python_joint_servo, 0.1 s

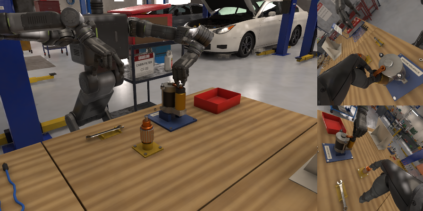R joints 124 73 -112 126 -91 59 -155, 402 -245 1082, 0 0 -100, 86 50 0, 94, tips 15 -8 124, 24 101 126, 7 102 125, -10 40 66, -21 39 59. L joints 83 20 -75 62 110 -80 -64, 531 39 1000, 0 1 -100, 24 97 1, 1, tips 14 -34 124, 16 -58 125, 6 -44 70, -10 -40 62, -21 -39 56. Torso joints 324. Base. Camera 1147 -740 1312, -64 66 -39, 72 69 -2
right.servo_j([2.164, 1.281, -1.949, 2.197, -1.593, 1.023, -2.714])
right.gripper.move(0.094)
right.move_thumb(0.015, -0.008, 0.124)
right.move_index(0.024, 0.101, 0.126)
right.move_middle(0.007, 0.102, 0.125)
right.move_ring(-0.010, 0.040, 0.066)
right.move_little(-0.021, 0.039, 0.059)
left.servo_j([1.451, 0.348, -1.317, 1.089, 1.923, -1.400, -1.119])
left.gripper.move(0.001)
left.move_thumb(0.014, -0.034, 0.124)
left.move_index(0.016, -0.058, 0.125)
left.move_middle(0.006, -0.044, 0.070)
left.move_ring(-0.010, -0.040, 0.062)
left.move_little(-0.021, -0.039, 0.056)
torso.move(0.324)
base.move(0.000, 0.000, 0.000)

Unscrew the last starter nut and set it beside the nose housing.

right.servo_j([2.165, 1.283, -1.948, 2.196, -1.590, 1.024, -2.717])
right.gripper.move(0.095)
right.move_index(0.024, 0.102, 0.125)
right.move_ring(-0.010, 0.041, 0.066)
left.servo_j([1.453, 0.493, -1.370, 1.378, 1.748, -1.116, -0.556])
left.gripper.move(0.000)
left.move_thumb(0.016, -0.046, 0.120)
left.move_index(0.018, -0.043, 0.120)
left.move_middle(0.006, -0.044, 0.067)
left.move_ring(-0.010, -0.040, 0.059)
left.move_little(-0.021, -0.040, 0.055)
